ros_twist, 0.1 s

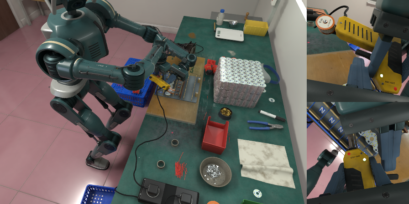R 423 71 97, 4 3 -100, 83 -56 1, 46. L 467 37 97, -54 -80 -25, -83 56 0, 0. Base. Camera 550 -822 868, -12 67 -73, 98 19 1

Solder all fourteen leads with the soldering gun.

right_twist: {linear: {x: 0.000, y: 0.000, z: 0.000}, angular: {x: 0.00, y: 0.00, z: 0.00}}
right_gripper: {position: 0.037}
left_twist: {linear: {x: 0.000, y: 0.000, z: 0.000}, angular: {x: 0.00, y: 0.00, z: 0.00}}
left_gripper: {position: 0.004}
cmd_vel: {linear: {x: 0.000, y: 0.000}, angular: {z: 0.00}}
